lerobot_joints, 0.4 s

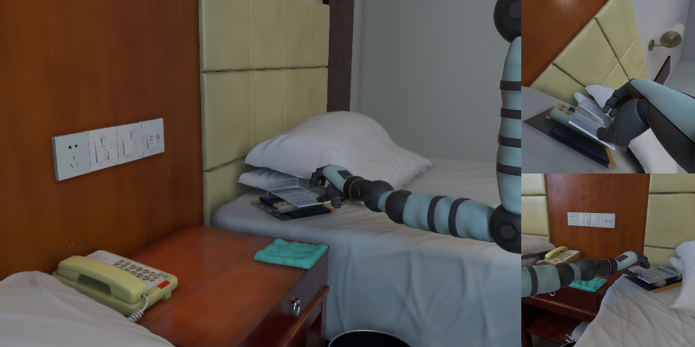R joints 25 -9 103 12 -6 -1, 458 -274 652, 62 -48 -63, 50 -38 78, 28, tips 15 25 124, 22 68 126, 5 69 125, -13 69 122, -33 70 109. Torso joints 42. Base. Camera 43 991 1007, 41 -88 -22, -91 -42 0
{"j1.pos": 25.2, "j2.pos": -9.1, "j3.pos": 103.0, "j4.pos": 12.4, "j5.pos": -5.7, "j6.pos": -1.0, "grip.pos": 29, "thumb_x.pos": 15.3, "thumb_y.pos": 25.4, "thumb_z.pos": 124.3, "index_x.pos": 22.4, "index_y.pos": 68.3, "index_z.pos": 125.6, "middle_x.pos": 5.0, "middle_y.pos": 68.8, "middle_z.pos": 125.4, "ring_x.pos": -12.7, "ring_y.pos": 68.7, "ring_z.pos": 121.8, "little_x.pos": -32.8, "little_y.pos": 69.5, "little_z.pos": 109.4, "t1.pos": 41.7, "forward.pos": 0.0, "left.pos": 0.0, "turn_left.pos": 0.0}

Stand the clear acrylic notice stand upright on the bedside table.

{"j1.pos": 26.8, "j2.pos": -5.7, "j3.pos": 93.1, "j4.pos": 10.9, "j5.pos": 1.7, "j6.pos": 0.6, "grip.pos": 29, "thumb_x.pos": 15.3, "thumb_y.pos": 25.6, "thumb_z.pos": 124.3, "index_x.pos": 22.4, "index_y.pos": 68.0, "index_z.pos": 125.8, "middle_x.pos": 5.0, "middle_y.pos": 68.2, "middle_z.pos": 125.4, "ring_x.pos": -13.1, "ring_y.pos": 69.1, "ring_z.pos": 121.8, "little_x.pos": -32.4, "little_y.pos": 69.4, "little_z.pos": 109.4, "t1.pos": 41.7, "forward.pos": 0.0, "left.pos": 0.0, "turn_left.pos": 0.0}
